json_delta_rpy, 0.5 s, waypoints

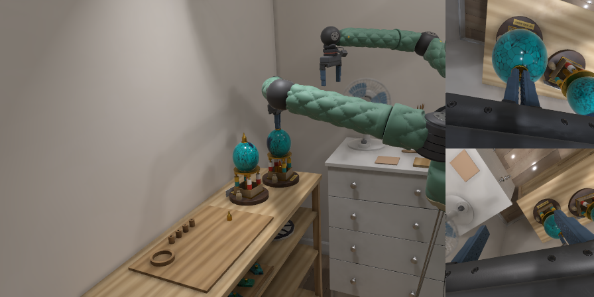R 727 -145 1328, 0 0 -100, 0 100 0, 110. L 944 2 1118, 0 0 -100, -33 94 0, 5. Base. Camera -373 1497 1644, 73 -62 -30, -67 -74 -9

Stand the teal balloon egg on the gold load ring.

{"right": {"position": {"x": -0.1, "y": 0.0, "z": 0.1}, "rotation": {"roll": -0.1, "pitch": 0.0, "yaw": 0.0}}, "left": {"position": {"x": -0.3, "y": 0.7, "z": -0.6}, "rotation": {"roll": 0.0, "pitch": 0.0, "yaw": 0.5}, "grip": 0.31}}
